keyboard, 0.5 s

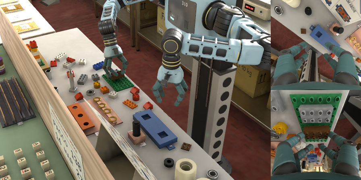R -99 848 1366, 20 91 -35, 88 0 48, 58, tips 18 -35 131, 19 39 131, -19 16 128, -19 -15 128. L 106 705 964, 0 100 0, -94 0 35, 44, tips 19 30 131, 19 -30 131, -19 -30 131, -19 30 131. Base. Camera 899, -1 57 82, 100 2 0

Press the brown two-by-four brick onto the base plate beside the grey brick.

R> a4 f9 w7 l1 x15 thumb 0 -3 1 index -1 3 1 middle 0 2 1 ring 0 -2 1
